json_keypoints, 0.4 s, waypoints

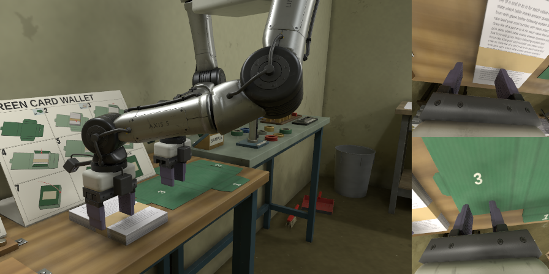R 226 -4 54, 0 -1 -100, -92 -40 0, 35. L 426 117 51, -1 0 -100, -91 -40 1, 65. Base. Camera 599 749 363, -52 -82 -23, -85 53 1
{"right": {"points": [225.8, -2.9, 174.3, 251.0, 7.5, 54.3, 200.4, -14.7, 54.4]}, "left": {"points": [426.5, 117.1, 170.5, 386.7, 99.7, 50.8, 464.8, 134.2, 50.2]}, "base": [0.0, 0.0, 0.000]}

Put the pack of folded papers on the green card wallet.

{"right": {"points": [298.7, 14.8, 169.7, 322.0, 24.3, 49.7, 275.8, 4.1, 49.7]}, "left": {"points": [481.2, 96.4, 169.3, 458.4, 86.2, 49.2, 504.7, 106.1, 49.3]}, "base": [0.0, -0.1, 0.000]}
